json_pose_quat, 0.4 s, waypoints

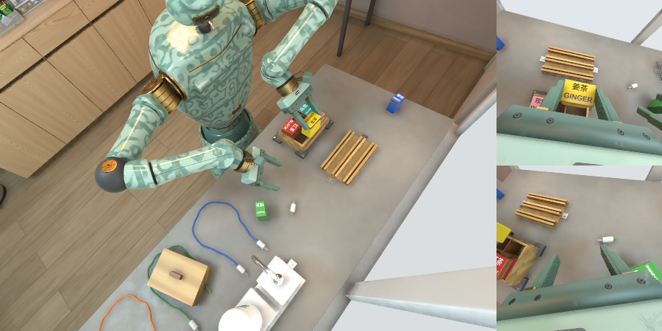R 544 -182 100, 58 40 -72, 55 -84 -2, 76. L 528 30 156, 72 -3 -69, -3 -100 1, 56. Base. Camera 792 -409 870, -40 23 -89, 74 65 -17
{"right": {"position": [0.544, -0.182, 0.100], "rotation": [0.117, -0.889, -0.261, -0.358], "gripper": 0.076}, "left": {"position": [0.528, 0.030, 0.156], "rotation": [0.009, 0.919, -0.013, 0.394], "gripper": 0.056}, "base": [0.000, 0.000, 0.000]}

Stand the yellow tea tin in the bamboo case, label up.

{"right": {"position": [0.557, -0.271, 0.100], "rotation": [0.149, -0.857, -0.335, -0.363]}, "left": {"position": [0.503, 0.015, 0.150], "rotation": [0.001, 0.921, 0.000, 0.390], "gripper": 0.048}}
